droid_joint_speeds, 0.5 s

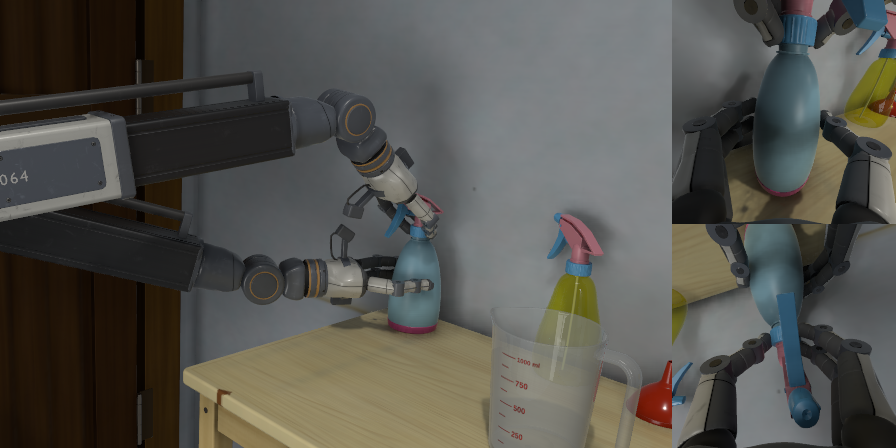R joints 11 98 190 6 -53 -89, 818 -293 169, 71 -4 -70, 18 97 13, 23, tips 0 -20 145, 12 21 146, -12 19 146. L joints -31 76 251 0 14 90, 820 -285 84, 86 -51 0, -51 -86 0, 62, tips 0 44 145, 12 -34 146, -12 -37 146. Torso joints 473. Camera -58 -960 404, 70 68 -21, 70 -71 6

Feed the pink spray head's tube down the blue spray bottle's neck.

[0.00, 0.02, -0.007, 0.00, -0.02, 0.01, 0.79, 0.000, -0.039, 0.013, 0.000, 0.040, 0.014, 0.000, 0.029, 0.008, 0.00, 0.00, 0.000, 0.00, 0.00, 0.00, 0.62, 0.000, 0.000, 0.000, 0.000, 0.000, 0.000, 0.000, 0.000, 0.000, 0.000]
